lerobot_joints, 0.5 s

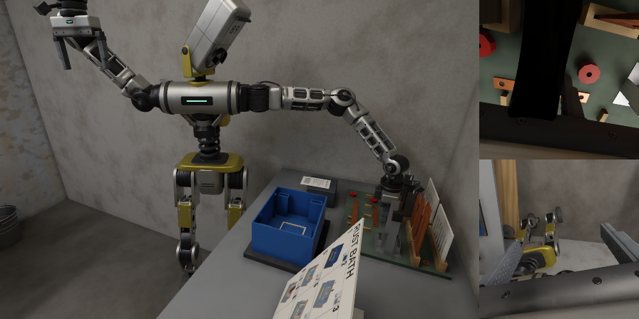R joints -9 138 49 92 -37 111 -141, 313 -255 564, 0 0 -100, 0 -100 0, 110. L joints 90 94 -137 62 -64 50 -151, 202 683 26, 0 0 -100, 94 -33 0, 7. Torso joints 473. Base. Camera 1039 272 601, -91 -12 -39, -12 99 -2
{"right_j1.pos": -9.2, "right_j2.pos": 138.1, "right_j3.pos": 48.7, "right_j4.pos": 92.0, "right_j5.pos": -36.7, "right_j6.pos": 111.3, "right_j7.pos": -141.3, "right_grip.pos": 100, "left_j1.pos": 90.3, "left_j2.pos": 94.0, "left_j3.pos": -136.7, "left_j4.pos": 62.2, "left_j5.pos": -63.8, "left_j6.pos": 50.3, "left_j7.pos": -150.9, "left_grip.pos": 7, "t1.pos": 473.2, "forward.pos": 0.0, "left.pos": 0.0, "turn_left.pos": 0.0}

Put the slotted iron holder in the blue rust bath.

{"right_j1.pos": -9.3, "right_j2.pos": 137.8, "right_j3.pos": 48.6, "right_j4.pos": 92.0, "right_j5.pos": -36.8, "right_j6.pos": 111.3, "right_j7.pos": -141.4, "right_grip.pos": 100, "left_j1.pos": 90.2, "left_j2.pos": 95.7, "left_j3.pos": -134.1, "left_j4.pos": 66.3, "left_j5.pos": -68.8, "left_j6.pos": 50.6, "left_j7.pos": -146.5, "left_grip.pos": 0, "t1.pos": 473.2, "forward.pos": 0.0, "left.pos": 0.2, "turn_left.pos": 0.0}
